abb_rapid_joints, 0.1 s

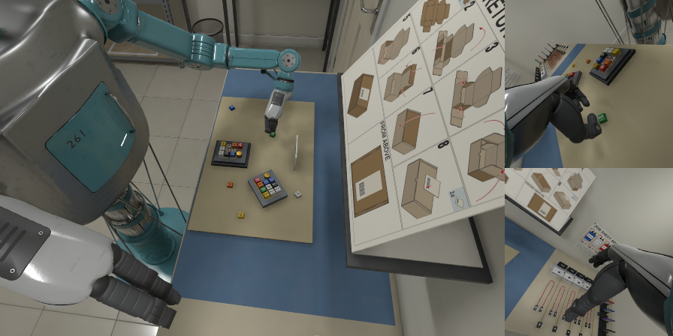R joints 126 54 -80 97 -92 97 -137, 472 -287 529, 0 0 -100, 100 0 0, 96, tips 15 -12 123, 21 106 124, 4 106 125. L joints 35 35 -11 63 73 -97 -95, 452 356 51, 0 -1 -100, 3 100 -1, 10, tips 18 -29 106, 18 -64 108, 6 -43 74. Torso joints 405. Base. Camera 628 -307 818, -20 52 -83, 95 32 -3
T_ROB_R: MoveAbsJ [125.7,54.1,-79.8,97.1,-92.0,96.7,-137.5], vmax, fine, tool0;
T_ROB_R: g_MoveTo 96.0;
T_ROB_R: Set_thumb [15.0,-12.0,123.1];
T_ROB_R: Set_index [21.2,105.6,124.3];
T_ROB_R: Set_middle [4.0,106.3,125.3];
T_ROB_L: MoveAbsJ [34.6,35.3,-11.1,63.0,73.1,-97.5,-95.1], vmax, fine, tool0;
T_ROB_L: g_MoveTo 9.5;
T_ROB_L: Set_thumb [17.7,-29.2,106.3];
T_ROB_L: Set_index [17.6,-64.4,107.7];
T_ROB_L: Set_middle [6.1,-43.2,74.2];
Set_torso [404.5];
Set_base [0.0,0.0,0.0];

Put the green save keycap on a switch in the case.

T_ROB_L: MoveAbsJ [34.6,34.9,-11.4,61.4,72.7,-96.6,-96.3], vmax, fine, tool0;
T_ROB_L: g_MoveTo 9.3;
T_ROB_L: Set_thumb [17.7,-29.6,106.0];
T_ROB_L: Set_index [17.4,-64.4,107.6];
T_ROB_L: Set_middle [6.1,-43.2,74.4];
